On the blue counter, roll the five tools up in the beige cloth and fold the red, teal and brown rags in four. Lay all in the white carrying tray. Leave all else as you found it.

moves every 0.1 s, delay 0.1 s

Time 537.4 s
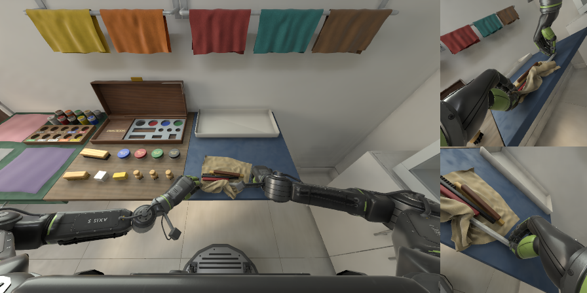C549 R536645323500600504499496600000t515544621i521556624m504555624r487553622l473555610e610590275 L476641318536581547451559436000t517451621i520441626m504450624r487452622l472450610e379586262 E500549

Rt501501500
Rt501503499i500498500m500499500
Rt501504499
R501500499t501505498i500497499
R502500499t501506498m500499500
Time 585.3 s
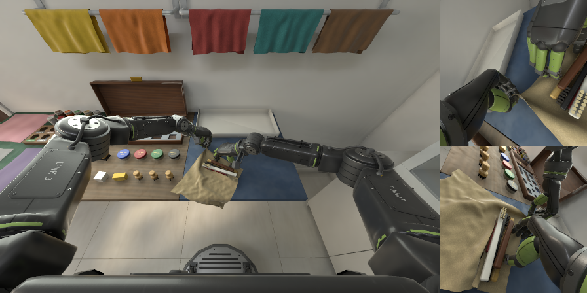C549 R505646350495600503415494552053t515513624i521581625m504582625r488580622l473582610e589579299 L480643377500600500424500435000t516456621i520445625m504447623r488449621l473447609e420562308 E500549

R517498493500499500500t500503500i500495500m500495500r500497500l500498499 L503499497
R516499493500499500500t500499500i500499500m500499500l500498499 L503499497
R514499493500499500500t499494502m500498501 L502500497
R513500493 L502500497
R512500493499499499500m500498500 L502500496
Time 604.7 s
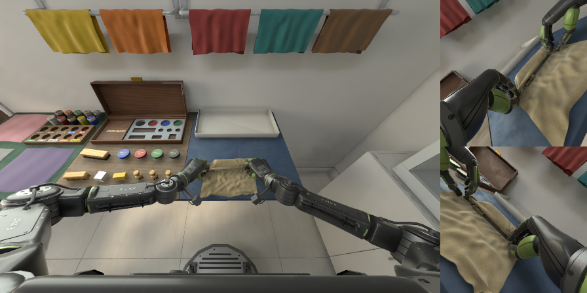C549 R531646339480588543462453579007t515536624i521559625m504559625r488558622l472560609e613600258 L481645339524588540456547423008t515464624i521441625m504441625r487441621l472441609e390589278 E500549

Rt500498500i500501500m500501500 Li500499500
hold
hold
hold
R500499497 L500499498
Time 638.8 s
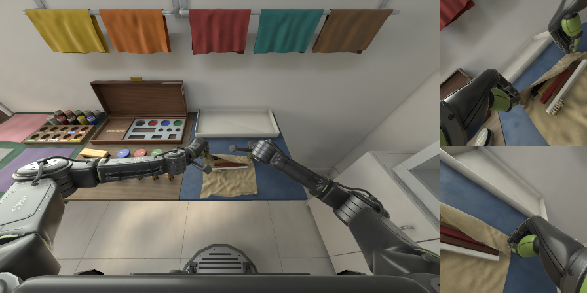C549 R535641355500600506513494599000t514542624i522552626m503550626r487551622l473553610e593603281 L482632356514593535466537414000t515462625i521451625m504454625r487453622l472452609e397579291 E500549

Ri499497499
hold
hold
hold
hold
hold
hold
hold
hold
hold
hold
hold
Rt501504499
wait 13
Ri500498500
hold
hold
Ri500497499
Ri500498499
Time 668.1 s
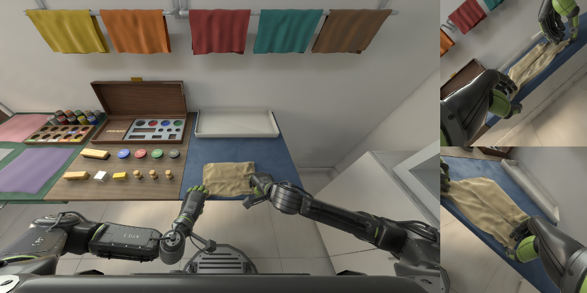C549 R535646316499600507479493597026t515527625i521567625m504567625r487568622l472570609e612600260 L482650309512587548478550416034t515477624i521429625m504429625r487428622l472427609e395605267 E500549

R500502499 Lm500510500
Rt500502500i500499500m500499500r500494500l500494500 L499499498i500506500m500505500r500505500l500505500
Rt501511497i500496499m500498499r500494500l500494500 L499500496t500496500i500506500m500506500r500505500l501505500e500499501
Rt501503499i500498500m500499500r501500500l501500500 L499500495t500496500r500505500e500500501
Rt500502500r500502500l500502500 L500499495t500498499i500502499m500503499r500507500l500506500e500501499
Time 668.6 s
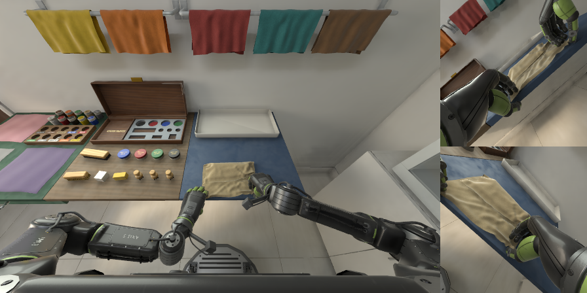C549 R535647316499600507478493597018t515531624i521563625m504563625r487561622l472562609e612600260 L482649308512586549478550416022t515471624i521436626m504434626r487435622l472433609e395605267 E500549

L499499494t501491497i500505498m500505498r500506500l500506500e500501498
Rt500497501 L499498495t500497499i500503499m500503499r500505500l500505500
Lt501493498i500505499m500503499
Rt500496501 L500498499t499502502i500501501m500504500r500505500l500505500
L500497500t499501502i500501501r500505500
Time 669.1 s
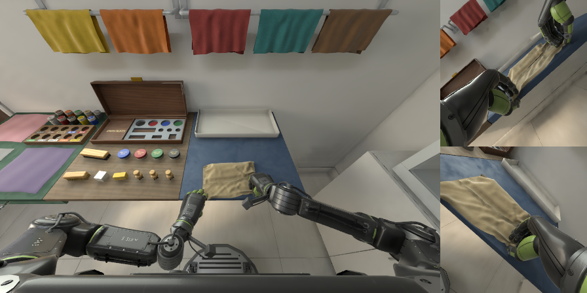C549 R535647316499600507478493597013t515534624i521561625m504562625r487563622l472564609e612600260 L482649306512587548478550416009t516464622i521441624m504439625r487443622l473441609e395605267 E500549

Rt500496501 L500497500t499501502i500502501m500504501r500505500l500505500
Rt500495501 L500497500t500496500i500504500m500504500r500506500l500505500
L500497500t500495500i500505500m500505500r500505500l500505500
L500496500t500495500i500505500m500505500l500504500
R501499499t500495501 L500495500t500496500i500505500m500505500
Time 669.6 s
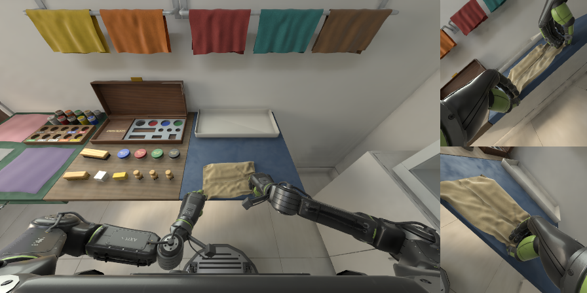C549 R535647316499600507479493597013t515533624i521561625m504562625r487563622l472564609e612600260 L482647306512587548478550416002t515462624i521445625m504445625r487451622l472449609e395604267 E500549

R501497499 L500495500t500495500i500505499m500505500
R500494499t500495501 L500494500t500494500i500506499m500505500
R500492499t499500500 L500493499
R500492499t500502500 L499493499t501494498i500503499m501502499
R500493499t500503499 L499495500t502486495i499508498m501504498
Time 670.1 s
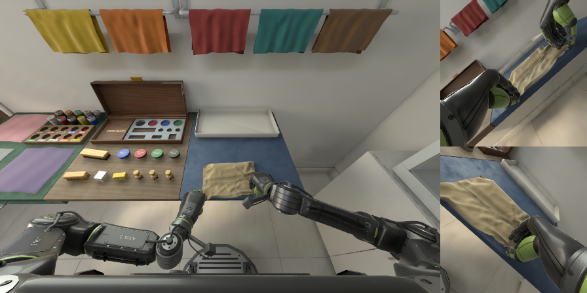C549 R535646316499600507479493597018t515528625i521561625m504562625r487563622l472564609e612599260 L482645306512587548478550416000t514459626i521449626m503451626r487453622l472451609e394604267 E500549

R499495500 L500497500t502477492i498513495m501507497
Lt502476491i498515494m501508496
hold
Lt503477491
R500499499
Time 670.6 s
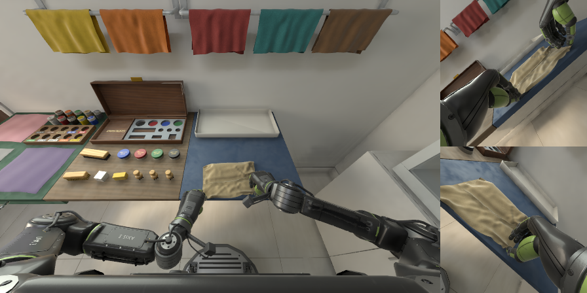C549 R535644316499600507479493597015t515531624i521561625m504562625r487563622l472564609e612599260 L482644306512587548478550416000t515455625i524451625m505452626r487453622l472451609e394604267 E500549

hold
hold
hold
hold
hold
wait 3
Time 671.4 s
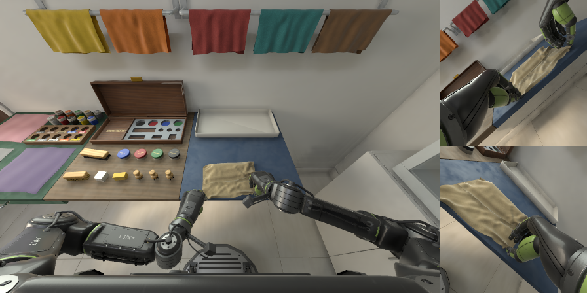C549 R535644316499600507479493597015t515531624i521561625m504562625r487563622l472564609e612599260 L482644306512587548478550416000t515453624i524451625m505454625r487453622l472451609e394604267 E500549

hold
hold
hold
hold
hold
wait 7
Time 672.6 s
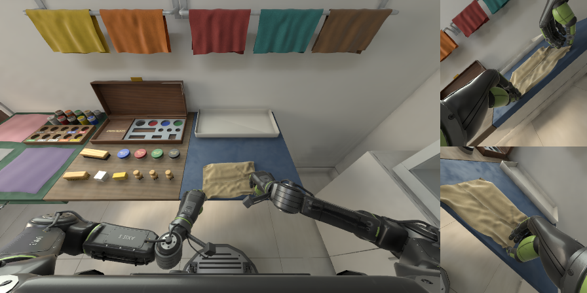C549 R535644316499600507479493597015t515531624i521561625m504562625r487563622l472564609e612599260 L482644306512587548478550416000t515453624i524451625m505454625r487453622l472451609e394604267 E500549

hold
hold
hold
hold
hold
hold
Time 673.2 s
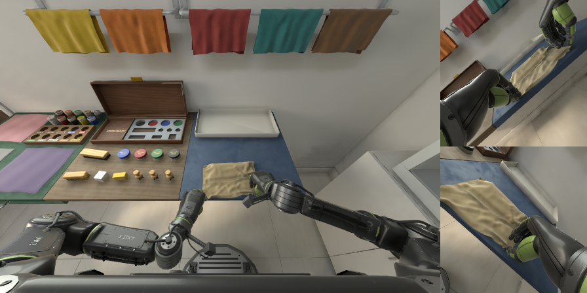C549 R535644316499600507479493597015t515531624i521561625m504562625r487563622l472564609e612599260 L482644306512587548478550416000t515453624i524451625m505454625r487453622l472451609e394604267 E500549

hold
hold
hold
hold
hold
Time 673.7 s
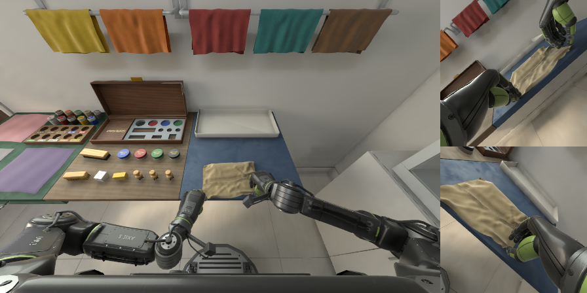C549 R535644316499600507479493597015t515531624i521561625m504562625r487563622l472564609e612599260 L482644306512587548478550416000t515453624i524451625m505454625r487453622l472451609e394604267 E500549

hold
hold
hold
hold
hold
hold
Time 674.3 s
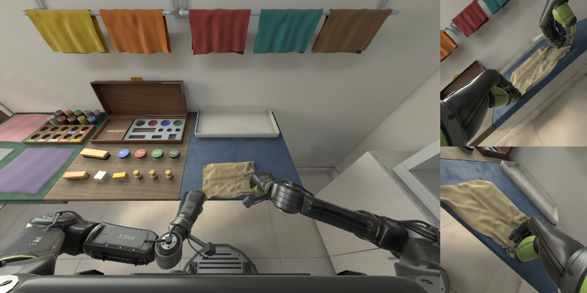C549 R535644316499600507479493597015t515531624i521561625m504562625r487563622l472564609e612599260 L482644306512587548478550416000t515453624i524451625m505454625r487453622l472451609e394604267 E500549

hold
hold
hold
hold
hold
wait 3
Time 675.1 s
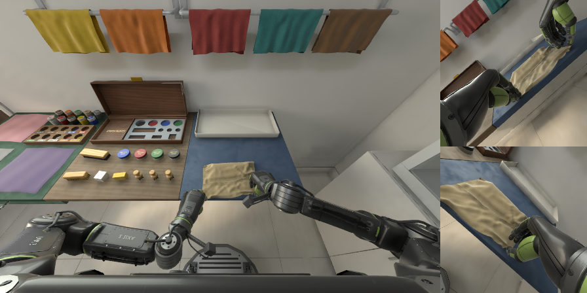C549 R535644316499600507479493597015t515531624i521561625m504562625r487563622l472564609e612599260 L482644306512587548478550416000t515453624i524451625m505454625r487453622l472451609e394604267 E500549

hold
hold
hold
hold
hold
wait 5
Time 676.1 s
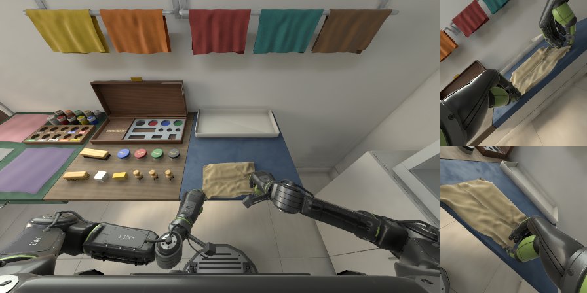C549 R535644316499600507479493597015t515531624i521561625m504562625r487563622l472564609e612599260 L482644306512587548478550416000t515453624i524451625m505454625r487453622l472451609e394604267 E500549

hold
hold
hold
hold
hold
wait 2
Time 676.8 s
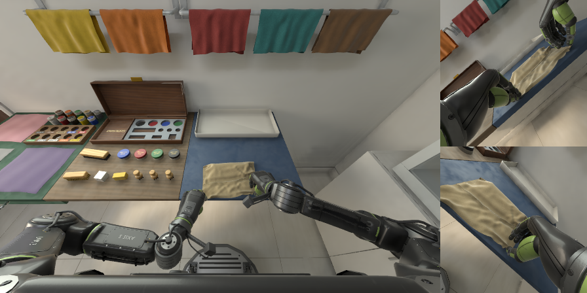C549 R535644316499600507479493597015t515531624i521561625m504562625r487563622l472564609e612599260 L482644306512587548478550416000t515453624i524451625m505454625r487453622l472451609e394604267 E500549

hold
hold
hold
hold
hold
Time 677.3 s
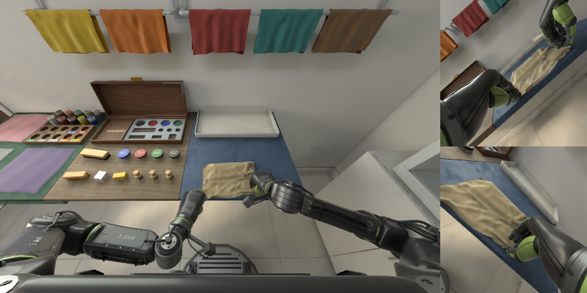C549 R535644316499600507479493597015t515531624i521561625m504562625r487563622l472564609e612599260 L482644306512587548478550416000t515453624i524451625m505454625r487453622l472451609e394604267 E500549

hold
hold
hold
hold
hold
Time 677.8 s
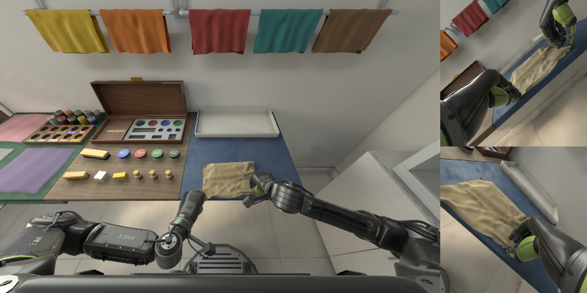C549 R535644316499600507479493597015t515531624i521561625m504562625r487563622l472564609e612599260 L482644306512587548478550416000t515453624i524451625m505454625r487453622l472451609e394604267 E500549

hold
hold
hold
hold
hold
